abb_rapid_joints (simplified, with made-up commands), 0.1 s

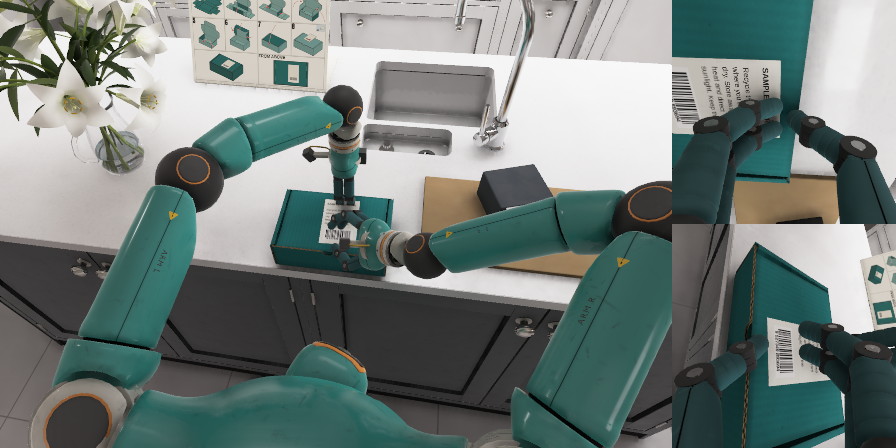R joints 120 57 -118 128 6 -25 146, 449 19 109, 47 69 -56, 76 1 66, 26, tips 0 -22 145, 12 21 147, -12 21 147. L joints 114 24 -103 50 -59 80 44, 575 18 90, 0 -1 -100, 100 1 0, 3, tips 0 11 145, 12 -9 146, -12 -9 146. Torso joints 478. Base. Camera -50 -88 824, 59 13 -80, 15 -99 -5
T_ROB_R: MoveAbsJ [120.1,56.9,-118.0,128.0,5.6,-24.5,146.0], v10, fine, tool0;
T_ROB_R: g_MoveTo 26.2;
T_ROB_R: Set_thumb [0.0,-22.4,145.5];
T_ROB_R: Set_index [11.5,20.8,146.7];
T_ROB_R: Set_middle [-11.5,21.1,146.5];
T_ROB_L: MoveAbsJ [114.4,24.0,-102.9,50.2,-58.6,79.6,44.1], v10, fine, tool0;
T_ROB_L: g_MoveTo 2.9;
T_ROB_L: Set_thumb [0.0,11.0,145.4];
T_ROB_L: Set_index [11.5,-9.3,146.3];
T_ROB_L: Set_middle [-11.5,-8.8,146.3];
Set_torso [477.7];
Set_base [0.0,0.0,0.0];

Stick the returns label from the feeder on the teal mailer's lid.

T_ROB_R: MoveAbsJ [120.4,56.9,-118.0,127.8,5.8,-24.3,145.9], v30, fine, tool0;
T_ROB_R: g_MoveTo 25.7;
T_ROB_R: Set_thumb [0.0,-22.6,144.8];
T_ROB_R: Set_index [11.5,20.9,146.7];
T_ROB_R: Set_middle [-11.5,21.2,146.2];
T_ROB_L: MoveAbsJ [114.0,24.0,-103.2,50.2,-59.0,79.0,44.0], v80, fine, tool0;
T_ROB_L: g_MoveTo 4.5;
T_ROB_L: Set_thumb [0.0,11.5,145.0];
T_ROB_L: Set_index [11.5,-10.2,147.8];
T_ROB_L: Set_middle [-11.5,-10.9,147.9];
Set_base [-0.1,0.0,0.0];
